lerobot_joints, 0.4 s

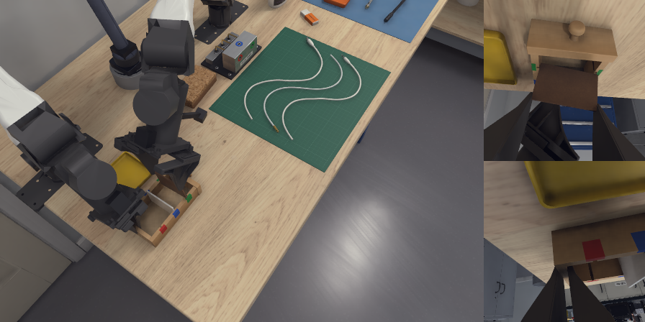R joints -4 -26 150 21 87 -4, 305 -313 29, 58 1 -82, -1 100 0, 7. L joints 62 41 65 36 78 -26, 312 -205 79, 10 -63 -77, 99 0 12, 69. Camera 640 -403 717, -31 41 -86, 82 57 -2
{"right_j1.pos": -4.2, "right_j2.pos": -25.9, "right_j3.pos": 150.1, "right_j4.pos": 20.7, "right_j5.pos": 87.3, "right_j6.pos": -3.9, "right_grip.pos": 10, "left_j1.pos": 61.8, "left_j2.pos": 41.0, "left_j3.pos": 64.7, "left_j4.pos": 36.4, "left_j5.pos": 77.7, "left_j6.pos": -26.2, "left_grip.pos": 92}

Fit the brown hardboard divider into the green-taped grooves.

{"right_j1.pos": -4.2, "right_j2.pos": -25.9, "right_j3.pos": 150.1, "right_j4.pos": 20.7, "right_j5.pos": 87.3, "right_j6.pos": -3.9, "right_grip.pos": 0, "left_j1.pos": 61.6, "left_j2.pos": 40.4, "left_j3.pos": 65.8, "left_j4.pos": 35.8, "left_j5.pos": 77.5, "left_j6.pos": -26.3, "left_grip.pos": 87}
